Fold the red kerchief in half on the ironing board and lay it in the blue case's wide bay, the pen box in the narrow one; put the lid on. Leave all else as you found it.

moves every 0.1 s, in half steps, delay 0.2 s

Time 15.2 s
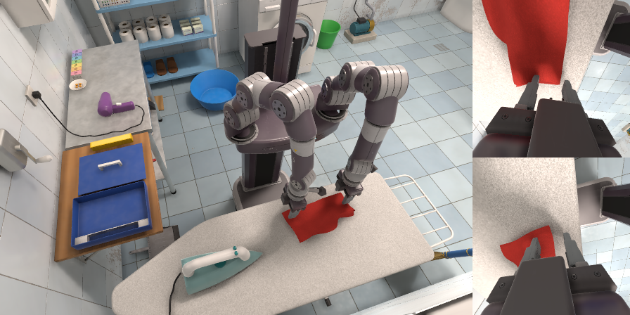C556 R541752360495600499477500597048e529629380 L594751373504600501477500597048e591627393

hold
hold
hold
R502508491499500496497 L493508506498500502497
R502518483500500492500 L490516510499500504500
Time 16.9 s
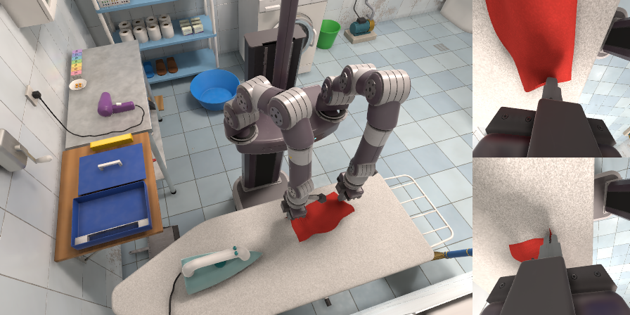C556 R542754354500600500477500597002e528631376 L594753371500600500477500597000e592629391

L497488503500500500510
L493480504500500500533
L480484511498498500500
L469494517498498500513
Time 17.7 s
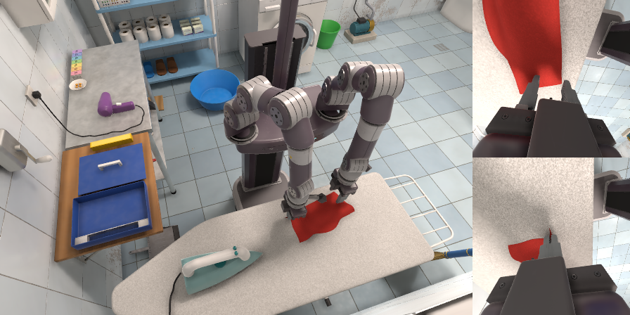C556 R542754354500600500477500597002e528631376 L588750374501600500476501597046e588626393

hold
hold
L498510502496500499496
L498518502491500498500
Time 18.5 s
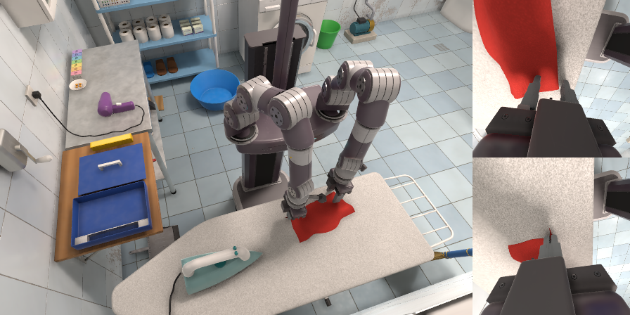C556 R542754354500600500477500597002e528631376 L586754375500600495476505597042e587628392

L501504496500500498490
L502502491500500500500
L503500487500500502490
L505498487504500501490
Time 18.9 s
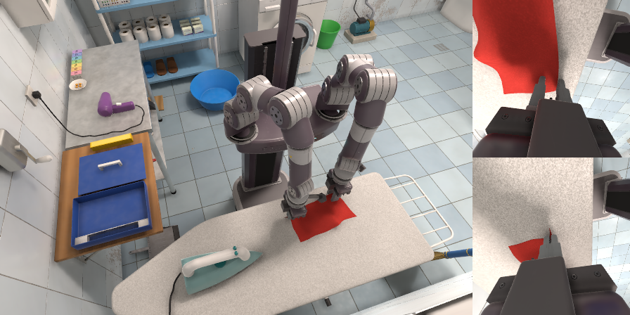C556 R542753354500600500477500597002e528631376 L587755375502600495476506597025e586631394

L504496489506500501493
Re498500500 L502494491507500503493e505498485
L501492494505500503495
hold
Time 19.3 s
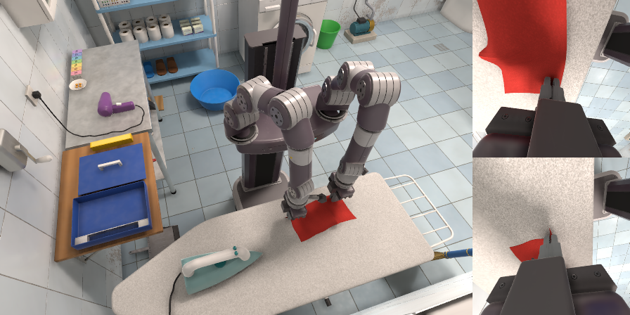C556 R542754354500600500477500597002e528631376 L587755372501600498476502597005e587630391

R498500502
hold
hold
L500490500498502498510
L500482500495502497530
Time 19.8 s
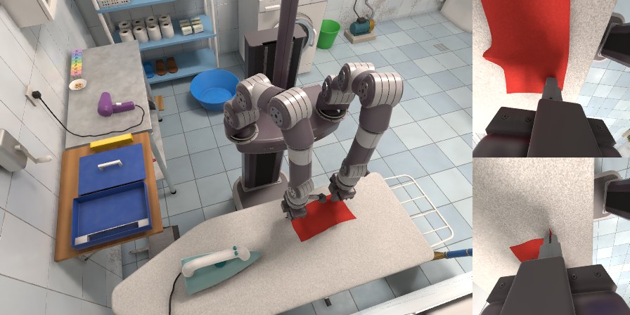C556 R542753354500600500477500597002e528631376 L587754371499600500476500597000e588630389

L499484506493502495500
L497490513491500498514
L495496515491500498500
L497502513493500497500
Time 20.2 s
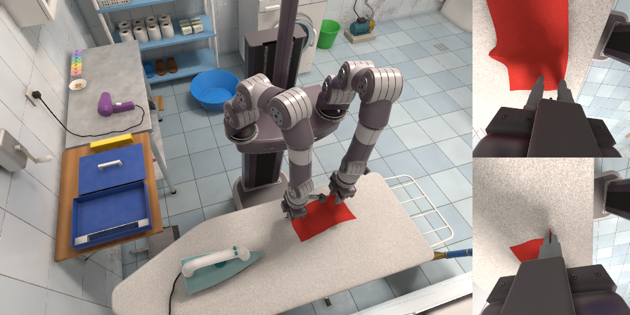C556 R542754354500600500477500597002e528631376 L588752371501600497478504597030e587628392

L498510509496500499500
L497516505
L498516502
L500514502
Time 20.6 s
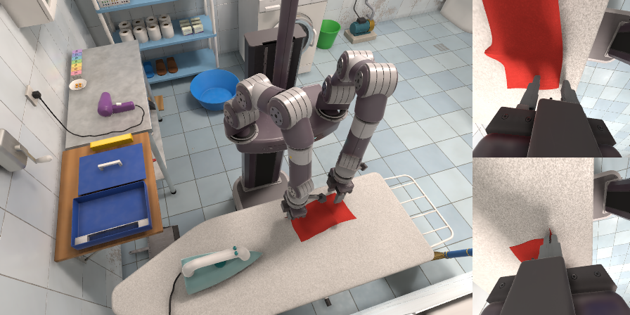C556 R542753354500600500477500597002e528631376 L587753373503600491477509597044e586629397

L500508502
L498504502
hold
hold
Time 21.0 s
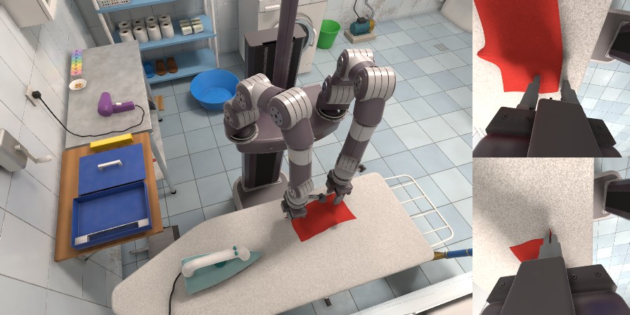C556 R542753354500600500477500597002e528631376 L587755373502600491478509597044e586631397

L500502500502500502500
L500502500504500501494
hold
L501500494498500498489
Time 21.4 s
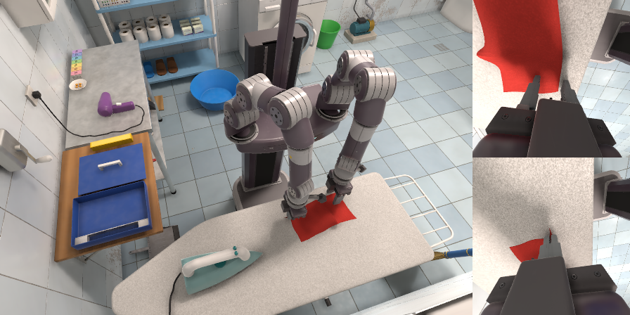C556 R542754354500600500477500597002e528631376 L587755374502600492478508597044e586631394

L503500493
L502500491496500499491
L502500491
L502500491496500499494
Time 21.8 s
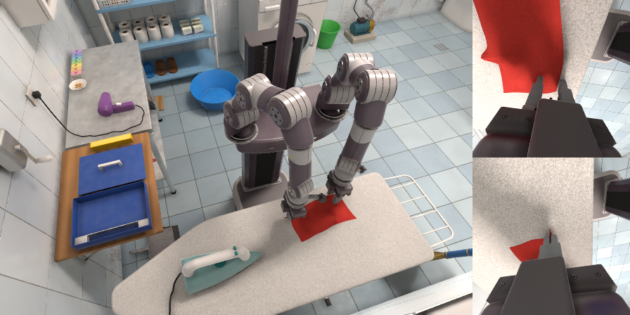C556 R542753354500600500477500597002e528631376 L587756373502600493478507597032e586631394

L502500491
L503500493498500498492
L503500493
L503500493
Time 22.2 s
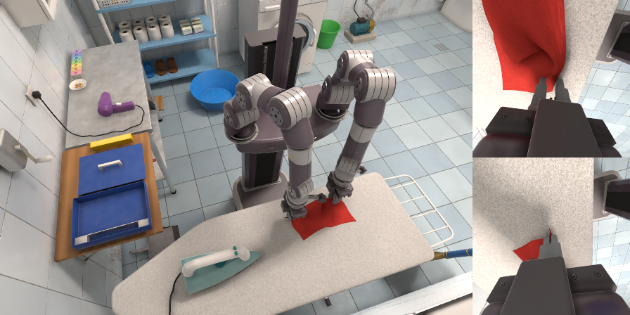C556 R542754354500600500477500597002e528631376 L587756371503600490478510597021e586632395

hold
L502502498500500500492
L502502500498500500492
L502502502500498500507
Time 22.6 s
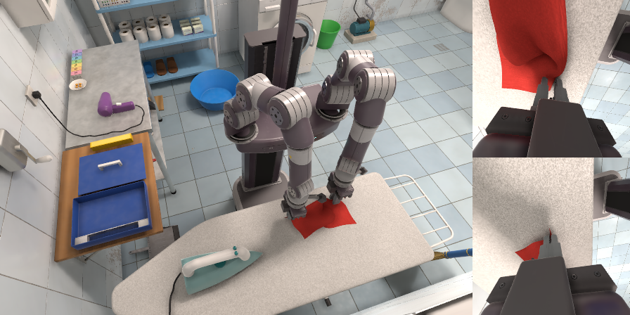C556 R542754354500600500477500597002e528631376 L587755370503599490478511597015e586632395

hold
hold
hold
L500498502
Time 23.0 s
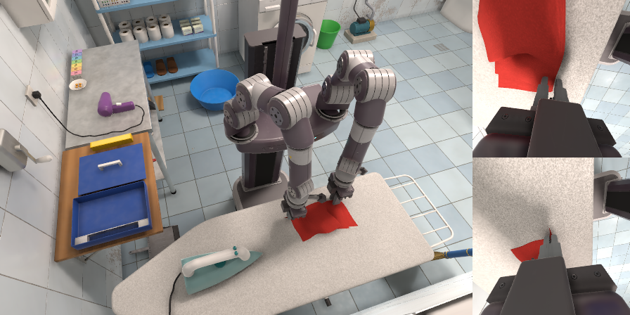C556 R542754354500600500477500597002e528631376 L588755370503599490477511597015e587632395

hold
hold
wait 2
L498492502502500500503
L498486502504500501519
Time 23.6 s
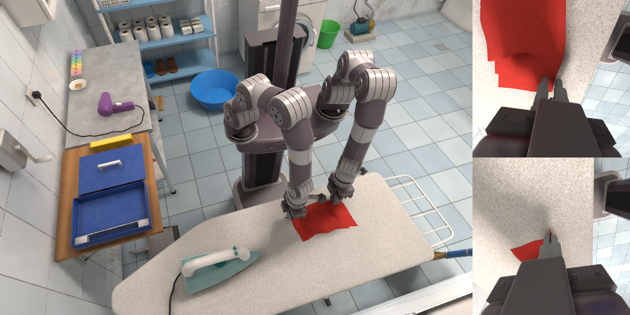C556 R542754354500600500477500597002e528631376 L588755370503599490477511597015e587632395

L496484493507500503500
L493490485509500502510
L495500485511500502500
L499504488509500502500
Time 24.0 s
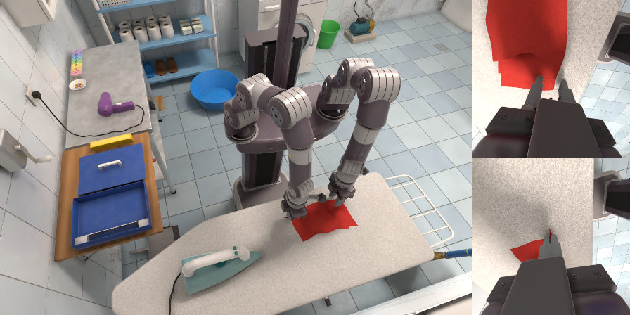C556 R542754354500600500477500597002e528631376 L587753369502600494477507597044e587629392

L501508494
L500512500
L500512502
L500508502
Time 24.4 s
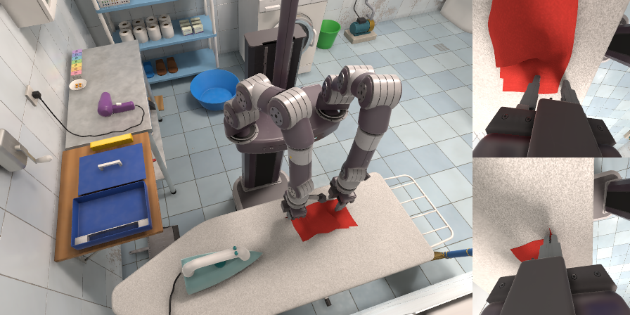C556 R542754354500600500477500597002e528631376 L587754366501600499477501597044e587630388

L500504502
hold
hold
L500504500500500500495
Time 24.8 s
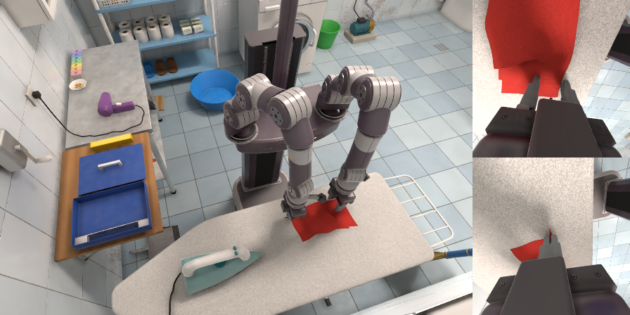C556 R542754354500600500477500597002e528631376 L587755366501600498477502597044e587632387

L502504498500500500489
L502504498500500500500
L501504496498500500490
L503504493498500500490
L502504491500500500494
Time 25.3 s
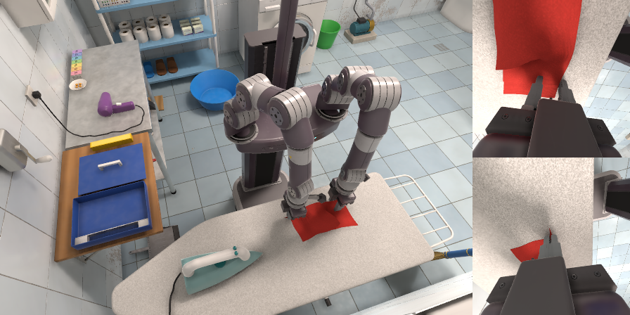C556 R542754354500600500477500597002e528631376 L587755366501600498477502597034e587632387

L502504491
L502504491498500498490
L501504494498500498490
L502504498498500500504
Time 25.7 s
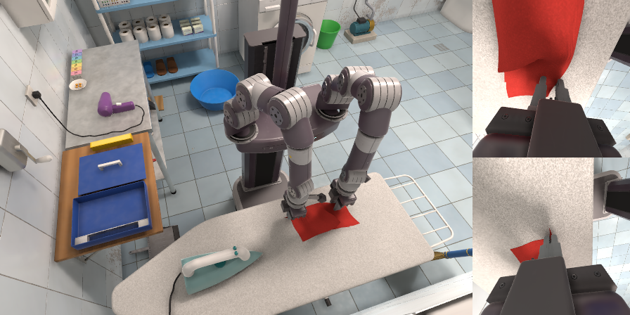C556 R542754354500600500477500597002e528631376 L587755365500600498477502597021e587632387

hold
hold
L500500500500500500497
hold
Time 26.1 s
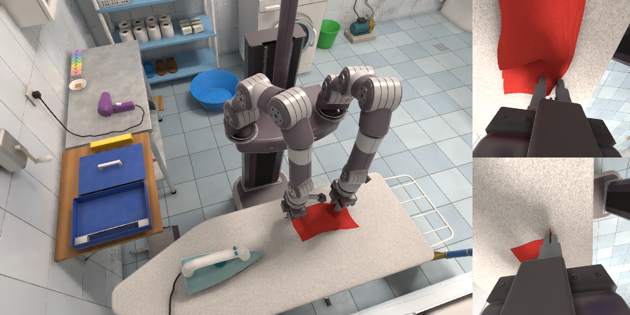C556 R542754354500600500477500597002e528631376 L588755364500600497477503597022e588632387

L500500502
hold
hold
hold
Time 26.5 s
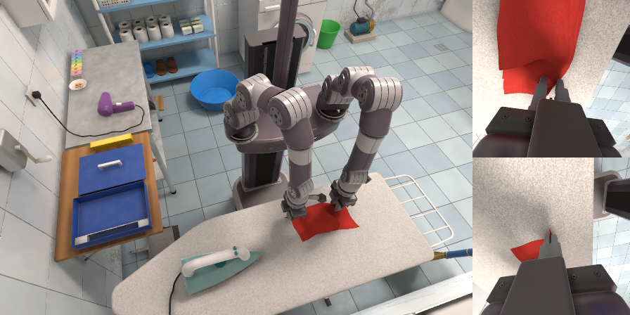C556 R542754354500600500477500597002e528631376 L588755364500600497477503597020e588632387

L500500498500500500490
L501500496500500500490
L503498493500500500491
L503500493498500500492
L501500494498500498492
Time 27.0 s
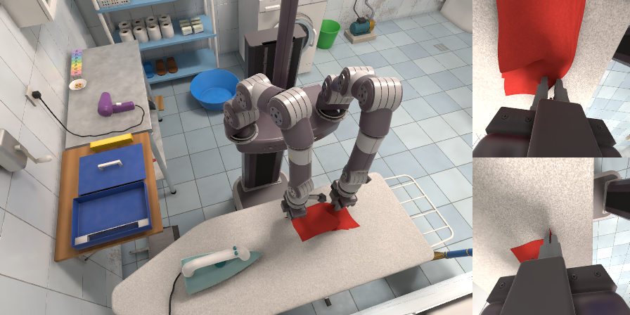C556 R542753354500600500477500597002e528631376 L588755364500600498477502597016e588632387

L501500496500500498493
L502502498500500500493
L502504500498500500494
L500504500498500498494
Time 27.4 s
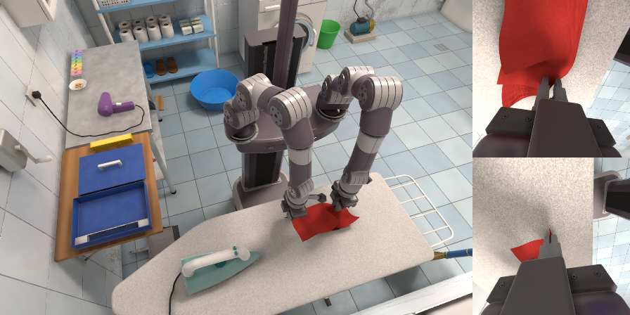C556 R542753354500600500477500597002e528631376 L588754363500600497477503597012e588632387

L500504498500500498494
hold
hold
R500492500 L502494500
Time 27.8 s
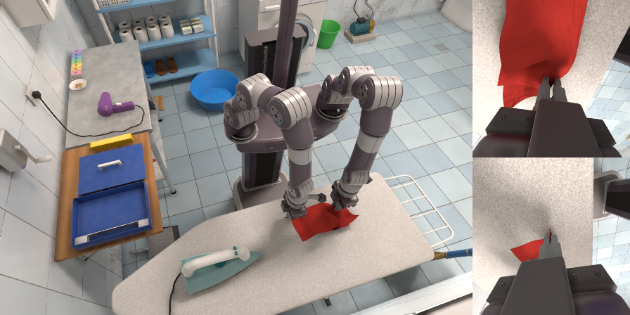C556 R542753354500600500477500597002e528631376 L588754363500600498477502597011e588631387

R500484500 L502482500
R500476498 L505472503
R501468496 L510464510500500500500
R501462496 L513458513502500500500
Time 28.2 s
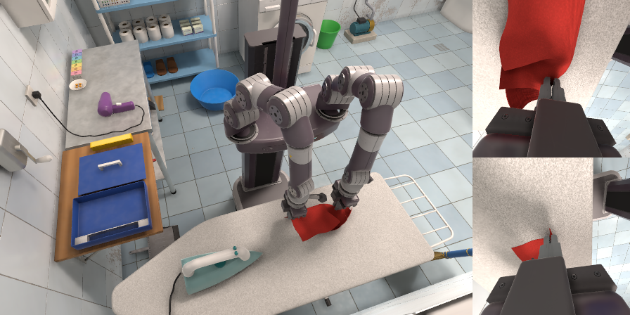C556 R542752354500600500477500597002e527630377 L588752362500600497477502597005e588630389

R501464496 L513462513
R500478498 L510476508502500500500
hold
hold
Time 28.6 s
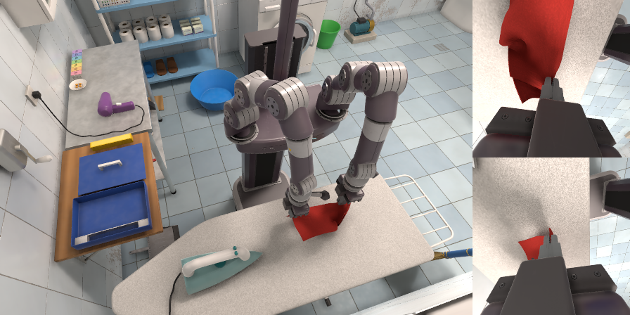C556 R543745353500600500477500597002e525626380 L590744364500600498477502597003e589624394

hold
hold
R497498503
L501500504
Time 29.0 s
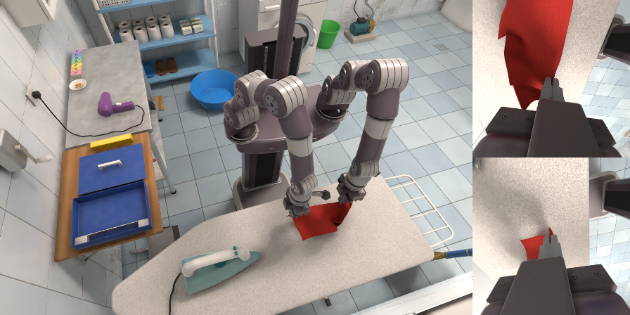C556 R543744352500600500477500597002e525625380 L591743364499600499477501597003e590623395

hold
hold
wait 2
R497482503 L501482504
R497462503 L499462504502498498500
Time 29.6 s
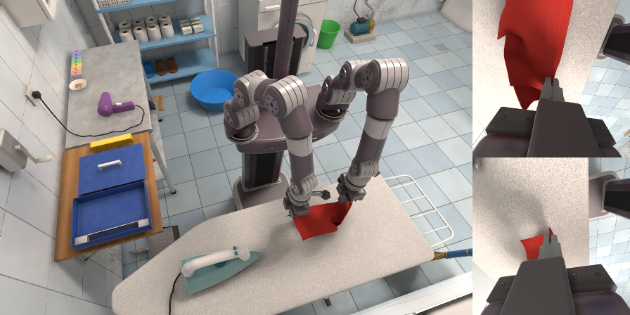C556 R543744352500600500477500597002e525625380 L590743364499600499477501597003e590623395

R495440505 L497442507
R493426504500498502500 L492430510503498497500
R484428503500488502500 L480430521503490497500
R476438501500480502500 L464438531502478498500
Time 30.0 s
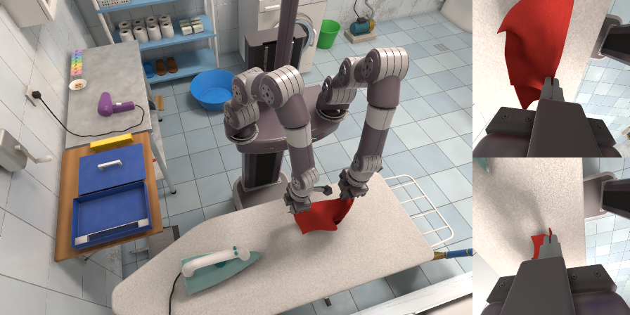C556 R543735353500600500477500597002e522621384 L590735365500600499476501597003e589619400

R469458499500472502500 L453458539502472498500
R467476497500468502500 L448476544502468500500
R468486495500468500500 L446486545502468500500
R469488497500470500500 L448488544502470500500
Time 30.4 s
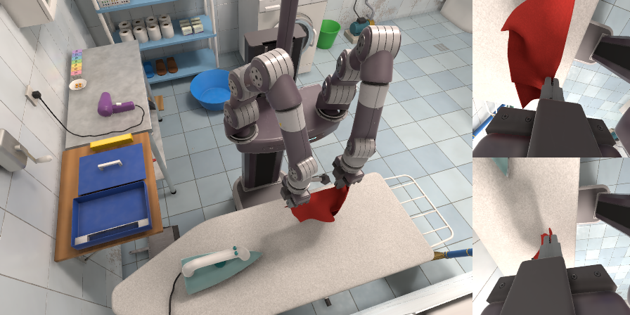C556 R538724353500600500461500592002e516614391 L582724371501600500462500592003e585611411

R473488500500476502500 L459490538502474500500
R482490500500482502500 L472492529502480500500
R492494500 L485496518
hold
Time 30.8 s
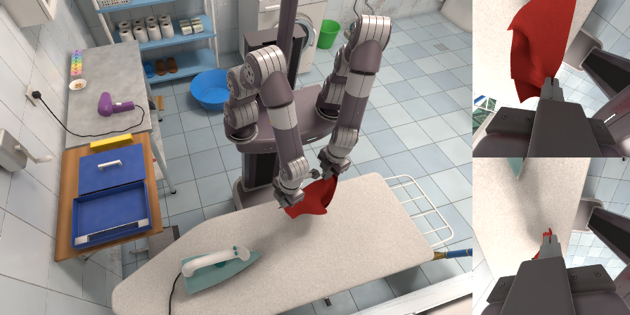C556 R532722352500600500443500582002e512612392 L572721379501600500443500582003e581608418

R500498500498500500500
hold
hold
hold
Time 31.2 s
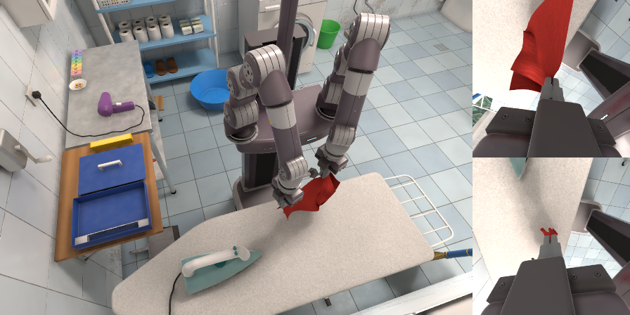C556 R531722352500600500441500581002e511612393 L571721380500600501442500581003e580608419

hold
hold
hold
hold
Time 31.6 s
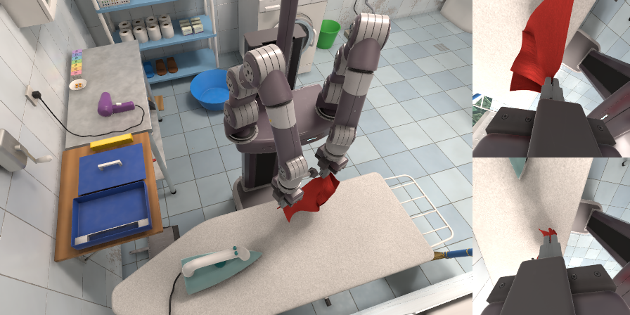C556 R531722352500600500441500581002e511612393 L571721380500600501442500581003e580608419

hold
hold
hold
hold
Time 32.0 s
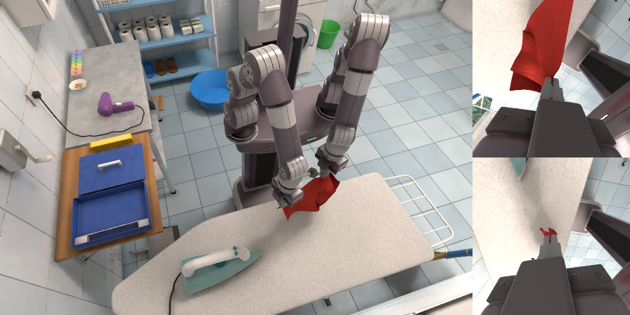C556 R531722352500600500441500581002e511612393 L571721380500600501442500581003e581608419

hold
hold
hold
hold
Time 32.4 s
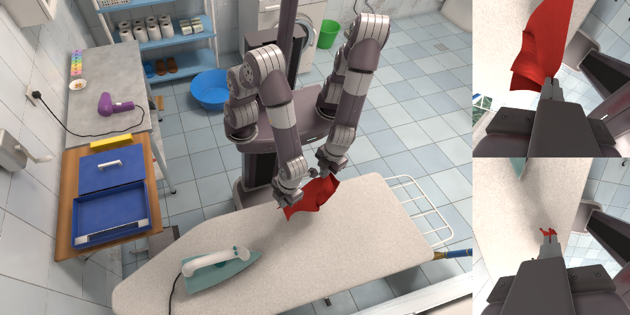C556 R531722352500600500441500581002e511612393 L571721380500600501442500581003e581608419

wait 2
L501500504497500505500
L501500504492500512500
L501500504489500517500
L498500502486498520500
L498498502482498522500
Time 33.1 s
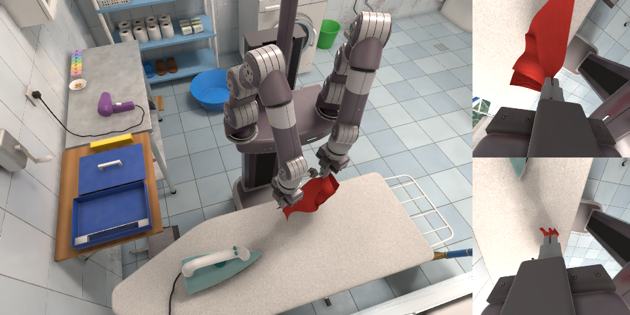C556 R531722352500600500441500581002e511612393 L570721380494600497442499581003e582607420

Re500498500 L498498502482500522500e521504528
L500498500486500520500
L500498500489500515500
hold
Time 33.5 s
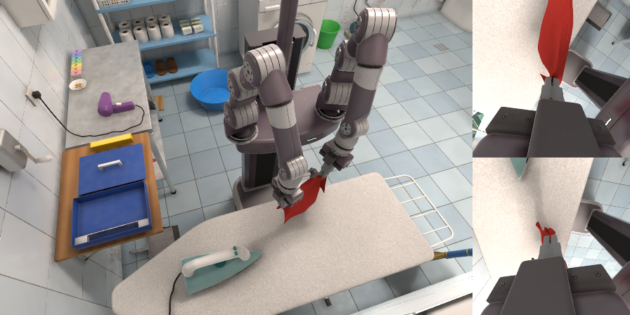C556 R531722352500600500441500581002e511612393 L570721380478597485441499581003e585607425

hold
hold
hold
hold
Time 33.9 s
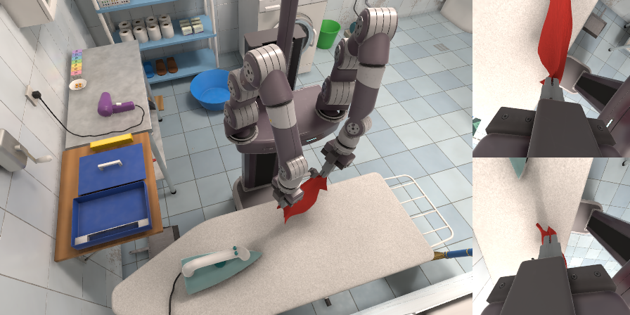C556 R531722352500600500442500581002e511612393 L570721380474595482441499581003e587608427

hold
hold
hold
hold
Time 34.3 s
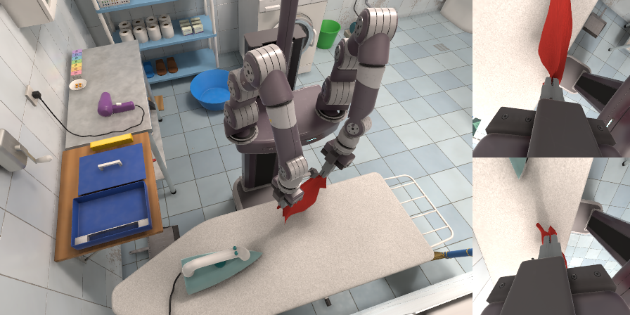C556 R531722352500600500442500581002e511612393 L570721380474595482441499581003e587608427

hold
hold
hold
hold
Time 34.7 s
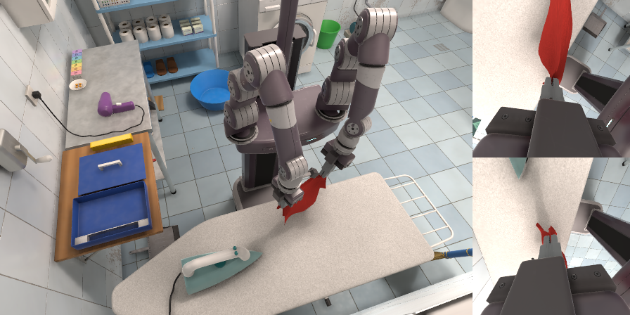C556 R531722352500600500442500581002e511612393 L570721380474595482441499581003e587608427

hold
hold
hold
hold
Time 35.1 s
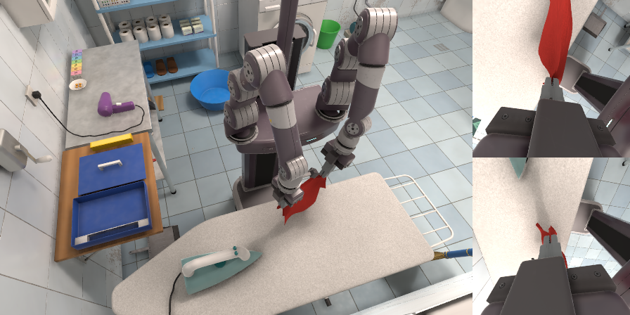C556 R531722352500600500442500581002e511612393 L570721380474595482441499581003e587608427

hold
hold
hold
hold
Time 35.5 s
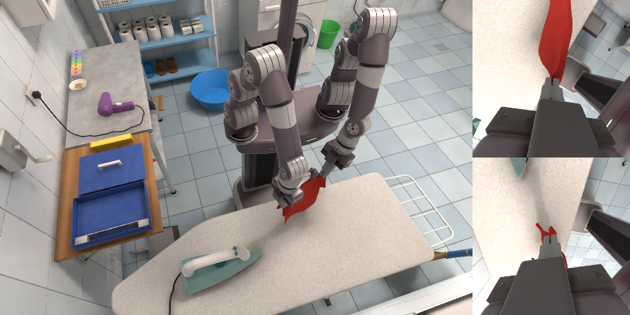C556 R531722352500600500442500581002e511612393 L570721380474595482441499581003e587608427

hold
hold
B501498496
B503493486
B505486474
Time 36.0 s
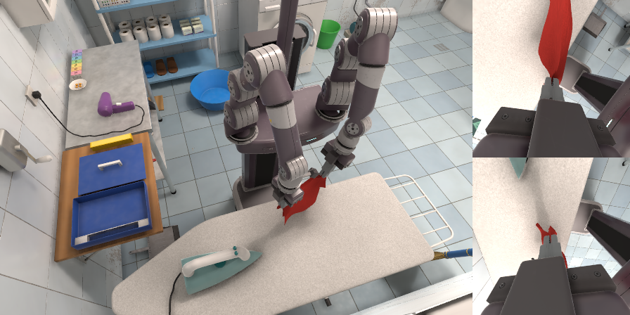C556 R531722352500600500442500581002e511612393 L570721380474595482441499581003e587608427

B507479463
B508473453
B510469444
B511464435
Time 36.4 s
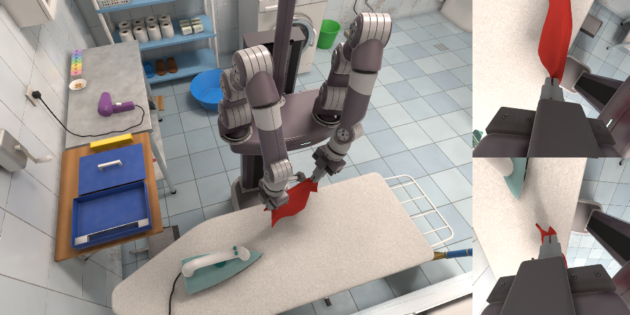C556 R517722349499600500449500586002e503612391 L558721373472595484449499586003e580608420

L498498502 B512461429
B512458425
B513456422
B513456421
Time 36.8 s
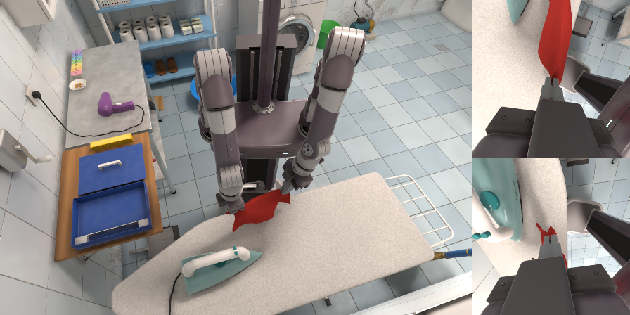C556 R483722346499600500467500594002e479612391 L529721362470595490466499594003e561608405

B512457421
B512458424
B512460428
B511464435
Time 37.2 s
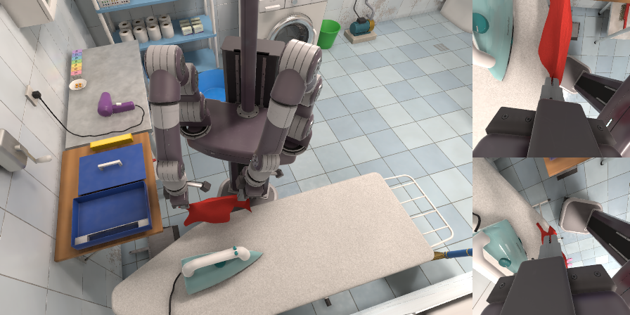C556 R443722353500600500490500599002e450612397 L491721357468595497489499599003e533608391

B510468442
B508473451
B507479462
B505485472
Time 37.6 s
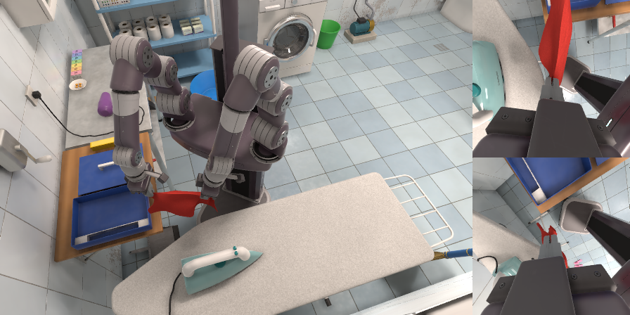C556 R413722364500600500508500600002e427612407 L460721360469595503508499600003e507608385

B503492484
hold
hold
hold
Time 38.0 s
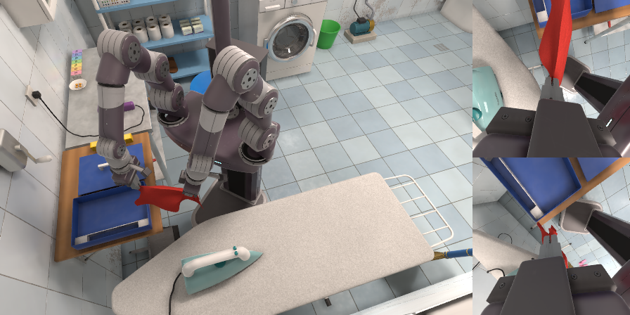C556 R402722371500600500516500599002e418612413 L449721363469595505515499599003e495608384

hold
hold
hold
hold
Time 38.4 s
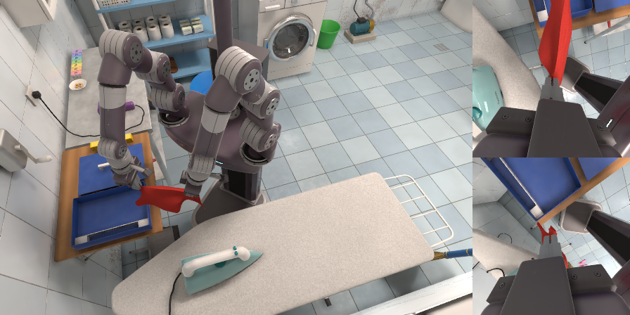C556 R403722370500600500516500599002e418612413 L450721362469595505515499599003e495608384

hold
hold
hold
hold
